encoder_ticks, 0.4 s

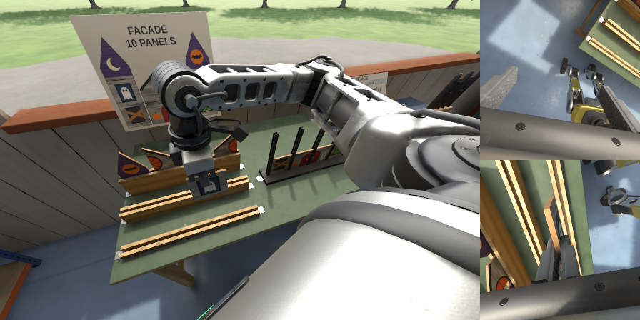R joints 83 39 -78 126 -90 100 15, 330 -114 246, 0 0 -100, -95 32 0, 5. L joints 155 43 -127 72 -52 115 -158, 401 331 559, 0 0 -100, 0 -100 0, 110. Torso joints 477. Base. Head -37 47. Camera 104 -47 550, 55 -41 -73, -60 -80 0
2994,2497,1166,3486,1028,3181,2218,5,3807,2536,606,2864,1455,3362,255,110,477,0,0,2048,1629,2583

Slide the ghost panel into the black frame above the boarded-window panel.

3105,2677,1210,3485,1168,3231,2064,0,3807,2535,606,2862,1455,3363,255,110,477,0,0,2048,1629,2583
